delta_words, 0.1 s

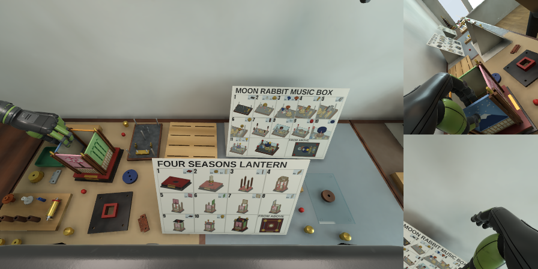R 290 110 434, 0 100 -1, 0 1 100, 96, tips 15 -12 123, 21 106 124, 4 106 125, -13 107 122, -28 104 102. L -479 510 320, 19 98 -3, -98 19 2, 18, tips 14 -31 124, 24 -63 125, 6 -63 125, -10 -40 62, -22 -40 56. Base. Head 0 55. Camera 682, 0 82 57, 100 0 0

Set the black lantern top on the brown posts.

R right 0t500500500i500500500m500500500r500500500 L right 0 open 1t500500500i500500500m500500500r500500503l501501504 B500500500 E499499
